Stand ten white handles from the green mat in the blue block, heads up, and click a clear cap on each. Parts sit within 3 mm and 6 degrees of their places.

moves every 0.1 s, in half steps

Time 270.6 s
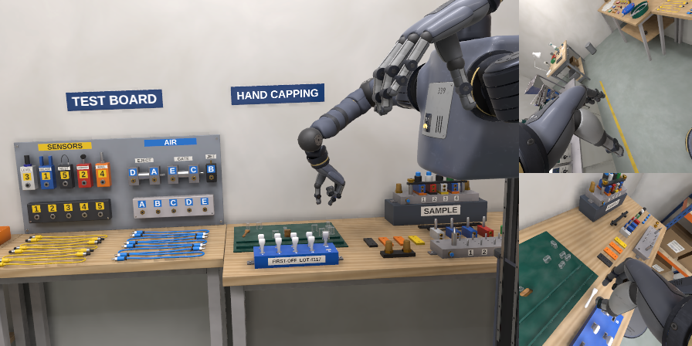C510 R549586615477596516595519526014t515526624i516566626m506544574r490540566l478539560e593502639 L554505408500600500600500504096t515512623i521394624m504394625r487393622l472396602e647481375

R468492494519520521500e477508496
R469494490519524524500e477508493
R466492484519526527500e472510492
R467494480519528530500e471514494
R467496474517530533500e472520492
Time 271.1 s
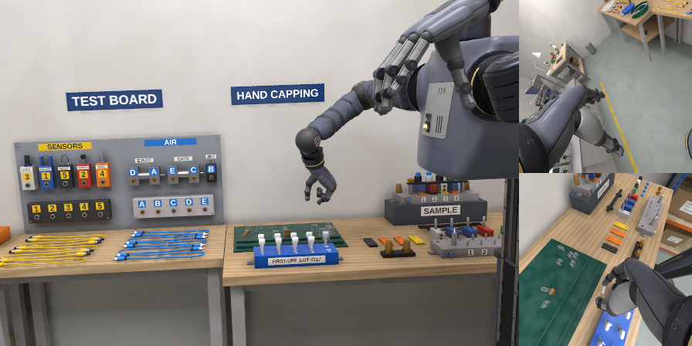C510 R540583613462584539592537510014t515526624i516566626m506544574r490540566l478539560e586505638 L554505408500600500600500504096t515512623i521394624m504394625r487393622l472396602e647481375

R466498469511532536500e471520491
R470500464507534538500e475528489
R473500458506538539500e477532490
R478504452500542540500e478536489
R479506448496546541500e482544487
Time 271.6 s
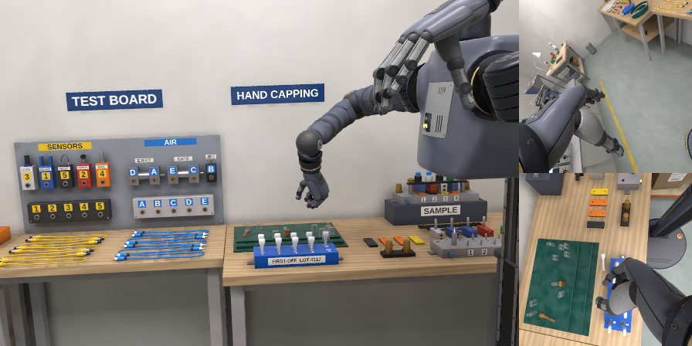C510 R532583603453566559574566485014t515526624i516566626m506544574r490540566l478539560e578512635 L554505408500600500600500504096t515512623i521394624m504394625r487393622l472396602e647481375

R485508447492550543500e489550485
R490510444488554542500e493550486
R494512442483558541500e497554485
R497512445479562540500e506556484
R503512447477568539500e512556484
